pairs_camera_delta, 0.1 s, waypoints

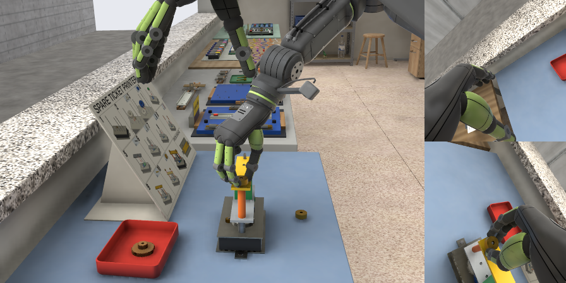R 54 66 903, 4 94 33, -86 20 -47, 15, tips 14 31 124, 25 61 125, 6 61 124, -10 43 56, -22 42 51. L -16 -84 557, 3 94 33, 100 -2 -6, 96, tips 15 12 123, 21 -106 124, 4 -106 125, -13 -107 122, -28 -104 102. Base. Camera 513, -3 -94 -33

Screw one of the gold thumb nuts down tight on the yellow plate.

R: position x=+0 y=+0 z=+0 rotation rx=+0.6 ry=+17.2 rz=+5.6 grip=-15 thumb thumb_x=+5 thumb_y=+30 thumb_z=-13 index index_x=-3 index_y=-15 index_z=-5 middle middle_x=-1 middle_y=-15 middle_z=-7 ring ring_x=+0 ring_y=+1 ring_z=+0 little little_x=+1 little_y=+0 little_z=+0 | L: position x=+0 y=+0 z=+0 rotation rx=+0.0 ry=+0.0 rz=+0.1 | base forward=+0 left=+0 turn_left=+0.0
